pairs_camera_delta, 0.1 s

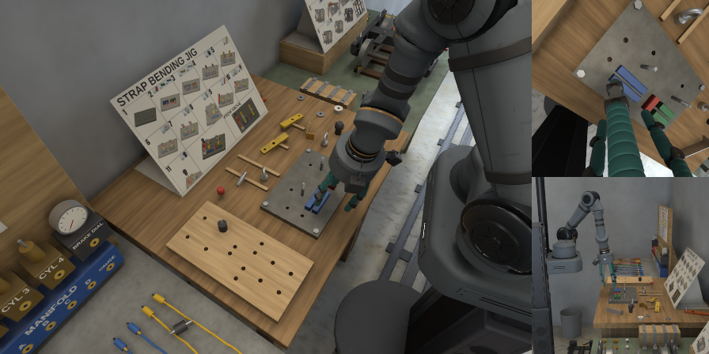R 166 48 824, -10 51 85, -78 -58 26, 70. Base. Camera 741, -2 -63 -77

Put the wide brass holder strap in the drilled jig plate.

position x=+0 y=-10 z=-12 rotation rx=+1.0 ry=+3.2 rz=+1.9 grip=-40 | base forward=+0 left=+0 turn_left=+0.0
